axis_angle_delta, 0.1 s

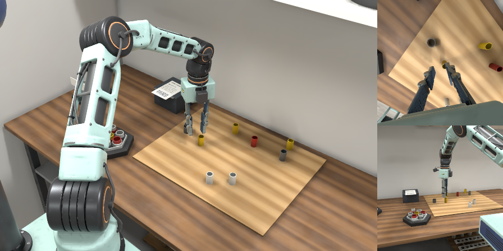R 590 157 81, -1 0 -100, 84 -54 -1, 33. Base. Camera -261 -518 907, 61 51 -60, 65 -76 1

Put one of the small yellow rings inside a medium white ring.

position: 0.9 -1.3 -1.6; rotation: -0.02 -0.16 -0.99 3.0
base: 0.0 0.0 0.0
